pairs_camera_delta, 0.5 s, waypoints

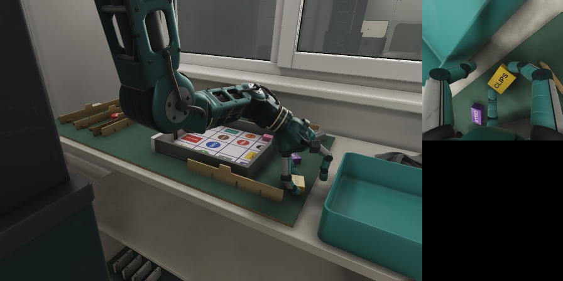R 230 95 655, 36 88 32, -90 23 37, 66, tips 0 -42 152, 35 20 152, -35 20 153. Base. Camera 407, 1 -90 -43

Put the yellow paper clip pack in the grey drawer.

position x=+0 y=+0 z=+0 grip=-20 thumb thumb_x=+0 thumb_y=+0 thumb_z=+0 index index_x=-6 index_y=-3 index_z=+1 middle middle_x=+10 middle_y=-6 middle_z=-1
